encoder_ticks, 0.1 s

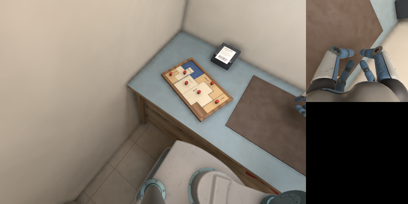R joints 73 -52 40 85 -33 37 7, 630 -194 114, 36 33 -87, 93 -12 34, 31, tips 0 -25 157, 25 0 158, 0 25 157, -25 0 157. Torso joints 576. Base. Camera -11 199 727, 36 25 -90, 58 -81 0
2877,1459,2499,3012,1674,2463,2123,31,0,-25,157,25,0,158,0,25,157,-25,0,157,576,0,0,2048

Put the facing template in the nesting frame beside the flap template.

2831,1567,2561,2900,1653,2552,2102,31,0,-25,157,25,0,157,0,25,157,-25,0,157,576,0,0,2048
